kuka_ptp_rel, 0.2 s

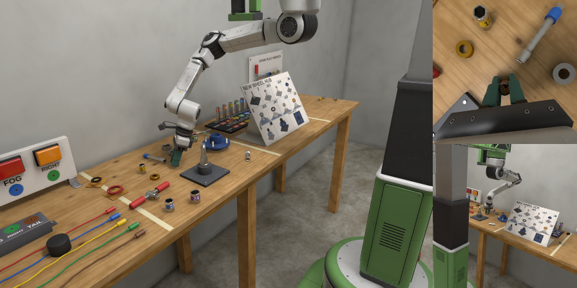R joints 3 83 -127 95 -126 42 62, 690 313 21, 23 29 -93, 78 -62 0, 21. Torso joints 579. Base. Camera -145 1046 567, 58 -71 -40, -78 -62 -5

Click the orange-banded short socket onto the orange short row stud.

PTP_REL {A1 0.67, A2 4.17, A3 1.11, A4 3.83, A5 2.72, A6 1.24, A7 0.81}
GRIP(0.0)
